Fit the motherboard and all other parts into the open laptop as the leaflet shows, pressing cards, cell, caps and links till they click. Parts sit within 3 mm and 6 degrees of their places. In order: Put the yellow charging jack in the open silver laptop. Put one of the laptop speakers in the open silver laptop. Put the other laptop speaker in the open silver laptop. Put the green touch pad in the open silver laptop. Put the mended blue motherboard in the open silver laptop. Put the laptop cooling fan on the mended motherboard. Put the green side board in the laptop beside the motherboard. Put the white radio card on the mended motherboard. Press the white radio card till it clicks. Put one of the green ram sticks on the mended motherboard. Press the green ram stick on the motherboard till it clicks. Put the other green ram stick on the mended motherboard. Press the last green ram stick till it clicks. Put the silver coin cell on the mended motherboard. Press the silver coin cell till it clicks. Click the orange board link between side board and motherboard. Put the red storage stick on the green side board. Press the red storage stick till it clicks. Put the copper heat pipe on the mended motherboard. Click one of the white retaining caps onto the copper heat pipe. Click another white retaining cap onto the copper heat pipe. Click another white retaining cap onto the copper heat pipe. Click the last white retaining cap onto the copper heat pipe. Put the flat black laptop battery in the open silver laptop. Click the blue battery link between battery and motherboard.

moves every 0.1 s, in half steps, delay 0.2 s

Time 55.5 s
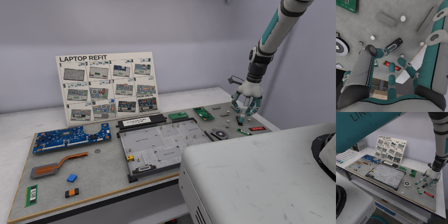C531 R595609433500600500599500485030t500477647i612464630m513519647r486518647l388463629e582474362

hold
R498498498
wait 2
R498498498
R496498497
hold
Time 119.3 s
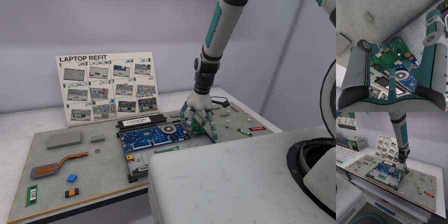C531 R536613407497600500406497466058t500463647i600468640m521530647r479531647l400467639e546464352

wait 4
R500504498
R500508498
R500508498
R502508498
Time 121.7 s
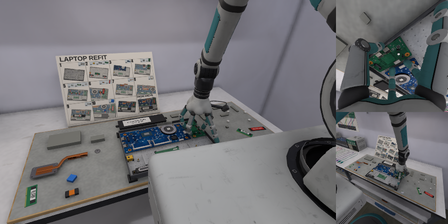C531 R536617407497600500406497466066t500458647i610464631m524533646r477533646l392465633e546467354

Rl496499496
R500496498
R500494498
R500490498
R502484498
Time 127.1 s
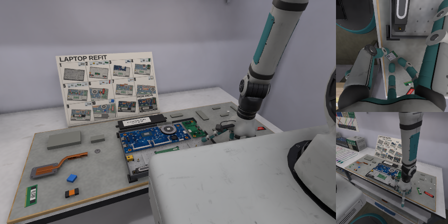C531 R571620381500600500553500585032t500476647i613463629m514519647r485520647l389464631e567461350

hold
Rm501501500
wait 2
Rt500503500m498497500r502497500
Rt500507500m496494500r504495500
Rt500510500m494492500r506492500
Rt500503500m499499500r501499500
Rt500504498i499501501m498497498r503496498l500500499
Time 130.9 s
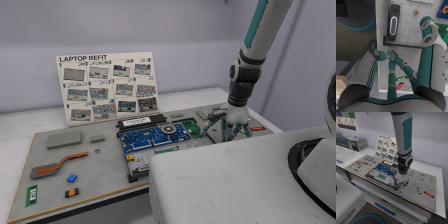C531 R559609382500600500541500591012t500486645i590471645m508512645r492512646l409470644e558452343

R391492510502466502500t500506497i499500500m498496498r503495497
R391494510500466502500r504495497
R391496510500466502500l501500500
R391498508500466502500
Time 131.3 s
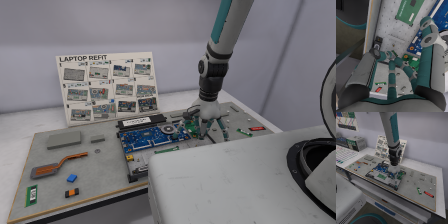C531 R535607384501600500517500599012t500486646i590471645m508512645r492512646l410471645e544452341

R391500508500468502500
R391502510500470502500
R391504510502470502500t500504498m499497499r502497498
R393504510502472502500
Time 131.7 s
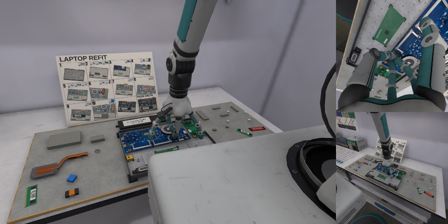C531 R511606386501600500492500600012t500486646i589471645m508512645r492512646l411471645e531455340

R395506509500474502500l499500500
R405510508500480502500
R420514507500486502500
R442514504i501500500
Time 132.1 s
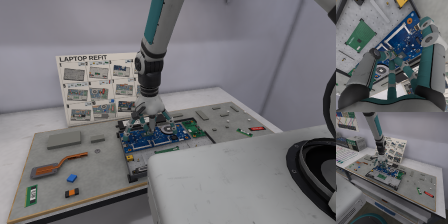C531 R487608389501600500471500596012t500486646i589471645m508512646r492512646l411471645e519461340

R463512504
R482510501
R494508499
hold
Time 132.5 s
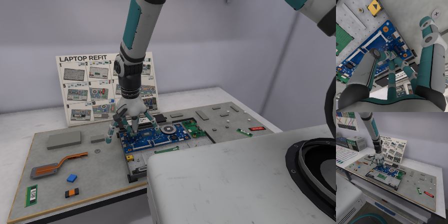C531 R474611390500600500466500594012t500486646i590471645m508511646r492512646l410471645e511467340

hold
hold
hold
hold
R504498501
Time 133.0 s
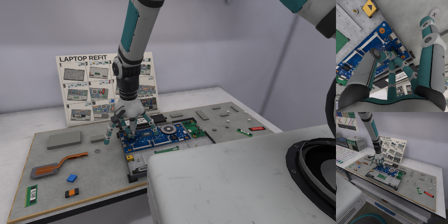C531 R473612390500600500466500594012t500486646i591471645m508511646r492512646l410471645e511469341

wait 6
R502500498
R502504498
R502508498500502498500
R502508498
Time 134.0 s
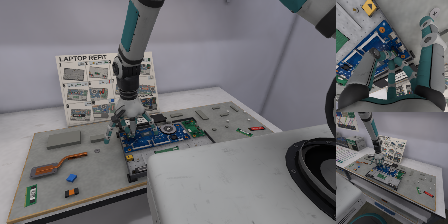C531 R473612390500600500466500594012t500486646i591471645m508511646r492512646l410471645e511469341

R502506498
R502506498
R502504498
R502504498
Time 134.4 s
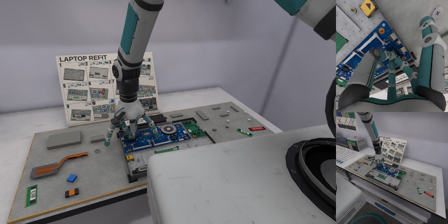C531 R473614390501600500466500594012t500486646i591471645m508511646r492512646l410471645e510470341

hold
hold
Rt500506497i499500500m498497498r503496498
Rt500507496m498496497r504496497
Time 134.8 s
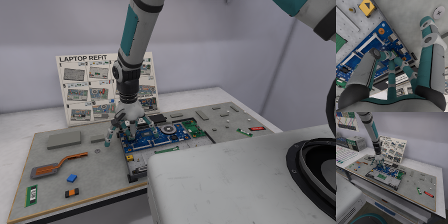C531 R473615390501600500466500594012t500486646i590471645m508511645r492511646l410471645e510471342

Rr504495497l501500500
hold
hold
R502500498t500506497i502500499m499497499r503496498l498500499
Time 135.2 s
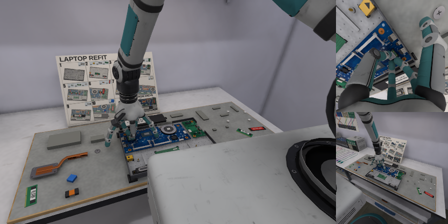C531 R473615390501600500466500594011t500486646i589471645m507511645r492511645l410471645e510471342

R502498498t500501498i510497495m502501500r500500499l490497495
R502494498t500495500i515495491m504505502r497504501l482495490
R502492498502500502500t500493501i518494488m505506502r496506501
R500486502506500503500i514495489m505506502l488496491
R499484506510500504500i510497492m503503501l493497494
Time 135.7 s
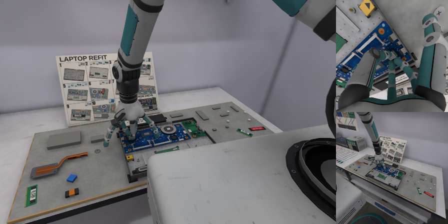C531 R473615390501600500466500594013t500485645i597468641m508512645r491512645l402468641e510471341

R496486511513498504500l494498494
R494494513517500507500
R496502510513500506500
R499506506508500503500
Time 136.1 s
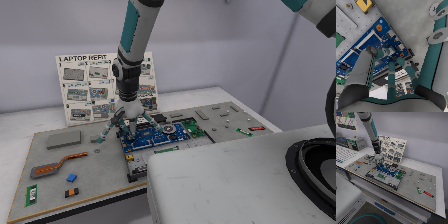C531 R472612392498600506466493594026t500479647i612464630m512517647r488517647l389464631e510468340

R502512502504500501500l498499498
R502514500l498499498
R502512498
R502516500
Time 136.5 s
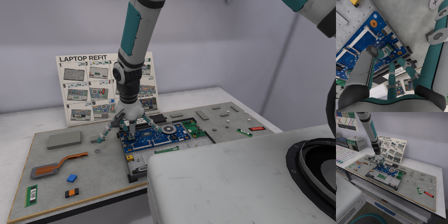C531 R471614394496599513466486593026t500479646i612464629m513517647r488517647l391465633e510468340

Rt500497502l496499496
Rt500496503
R502504502t500495503
R502494502t500494504
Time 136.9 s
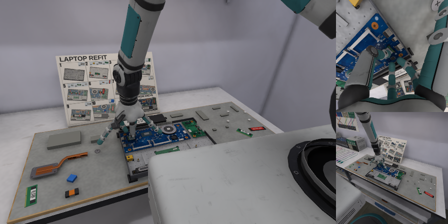C531 R471615393496599513466487593024t500482644i612464629m513517647r488517647l392465633e510469340

R502484502t500494503
R502474500t500495503
R503468496t500499500
R503468496t500502499
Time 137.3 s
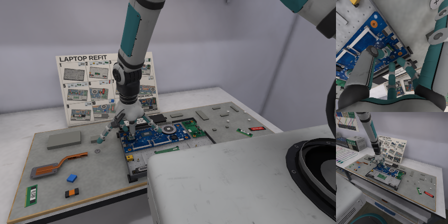C531 R471614394496599513466487593027t500478648i612464629m513517647r488517647l392465633e510468340

R502480498
Rt500502499
hold
hold
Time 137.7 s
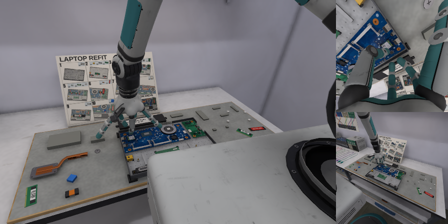C531 R471608394496599513466486593027t500478647i612464629m513517647r488517647l392465633e512464338

hold
R518488501500504500500t500497500m502503500r498502500
R538478504500510500500
R567476509498520500500
R591480513496526499500
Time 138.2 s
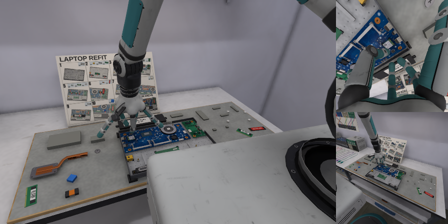C531 R473607394496599513468486594028t500477647i612464629m513518647r487518647l392465633e512464338

R605486514494530499500
R611488515496532499500
R613492515496530499500
R611492515496530499500
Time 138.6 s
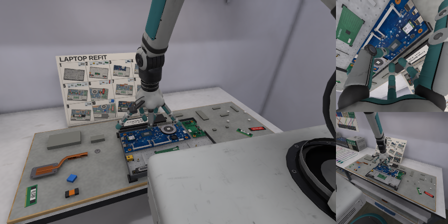C531 R493604397499599511487489599032t500476647i612464629m514520647r486519647l392465633e521458339

R611496515496530499500
R611496515496530499500
R611498515496530499500
R611498515496530499500
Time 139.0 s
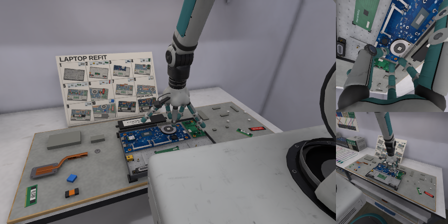C531 R516603400500600508509492599032t500476647i612464629m515520647r486519647l392465633e533455342

R613500515496530501500
R613500515496528501500
R611502515496526499500
R611504515498526500500
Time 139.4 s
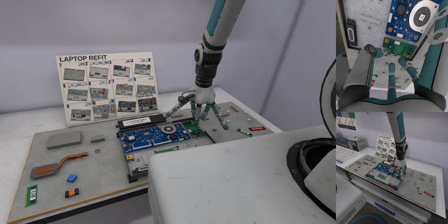C531 R540603404501600504531496595032t500476647i612464629m515520647r486519647l392465633e546455345

R611506515498526502500
R611508515498526502500
R609512514498524500500
R607514514498520500500
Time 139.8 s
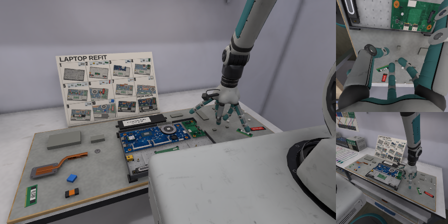C531 R563604407500600502549498587032t500476647i612464629m515520647r486519647l392465633e558457347

R597518512498514500500
R583520510498510500500
R558520506500506500500
R536518504
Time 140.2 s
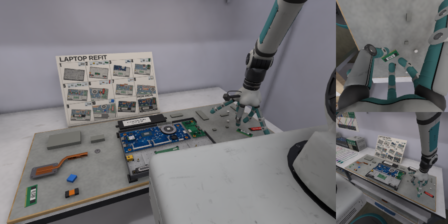C531 R585608410500600500560500580032t500476647i612464629m514520647r486519647l392465633e571463350

R518514501
R508510499
hold
hold
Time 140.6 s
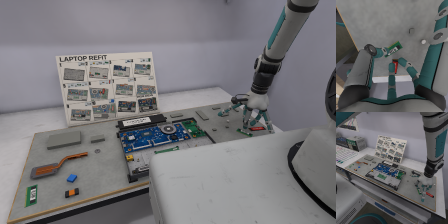C531 R592612411499600500561501579032t500476647i612464629m514520647r486519647l392465633e576467352

hold
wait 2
R496498497
hold
hold
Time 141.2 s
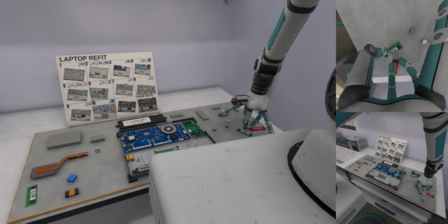C531 R592612411500600500561500579032t500476647i612464629m514520647r486519647l392465633e576468352

hold
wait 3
R500512498
R502524498500502498500
R502530498
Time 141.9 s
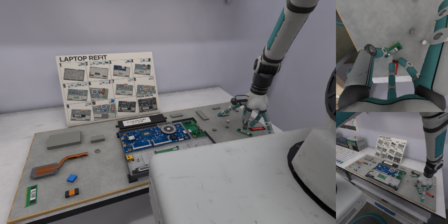C531 R592612411500600500561500579032t500476647i612464629m514520647r486519647l392465633e576467352

R500524498500502500500
R500522498
R500516500
R500512498
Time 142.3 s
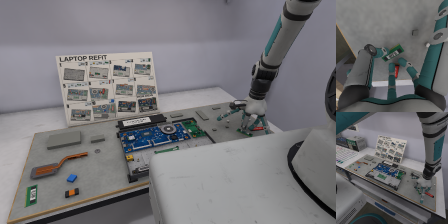C531 R592618411500600500562500578032t500476647i612464629m514520647r486519647l392465633e577472355

R500506498
hold
Rr500501500
hold
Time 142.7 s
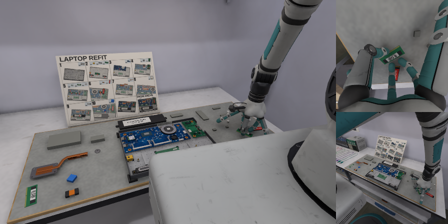C531 R592620412500600500562500578032t500476647i612464629m514519646r486519646l392465633e577473356

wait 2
Rt500504500m498498500r502498500
Rt500507500m496495500r504495500
Rt500505500m494492500r506492500
R500504498t500505500m497496500r503496500
Rt500505500m497496500r503496500
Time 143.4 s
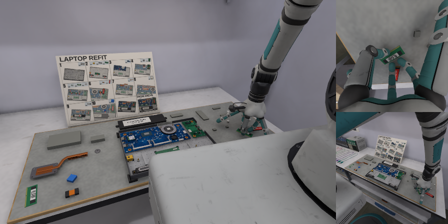C531 R592620412500600500562500578025t500480647i612464629m512517646r488517646l392465633e577474356

Rt500503499m499499499r501499499
Rt500505497i497501503m497496498r503496498l497499498
Rt500508495i494502505m496494496r504493496l501500501
Rl504501503
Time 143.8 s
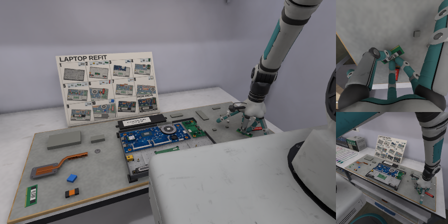C531 R592620412500600500562500578017t500483647i612464629m509513647r491513647l392465633e577474356

Ri494502505l507502505
Ri494502505m497494497l506502505
Ri494502505l506502504
Ri494502504l506502504
